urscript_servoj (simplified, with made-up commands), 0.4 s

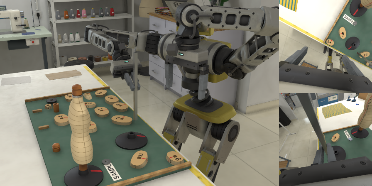R joints 101 54 -94 133 -92 29 10, 368 -1 202, 25 83 -50, 96 -29 1, 11. L joints -31 135 49 93 128 -95 35, 419 274 288, 0 0 -100, 0 -100 0, 110. Torso joints 382. Base. Camera 1074 810 613, -62 -69 -38, -74 67 0
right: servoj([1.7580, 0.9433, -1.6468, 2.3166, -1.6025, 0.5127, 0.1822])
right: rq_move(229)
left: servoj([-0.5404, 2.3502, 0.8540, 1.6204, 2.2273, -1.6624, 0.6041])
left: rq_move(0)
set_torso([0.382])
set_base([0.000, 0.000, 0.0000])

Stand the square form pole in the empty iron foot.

right: servoj([1.7165, 0.8251, -1.6494, 2.1782, -1.6053, 0.4958, 0.1457])
right: rq_move(255)
set_base([0.000, 0.000, 0.0004])
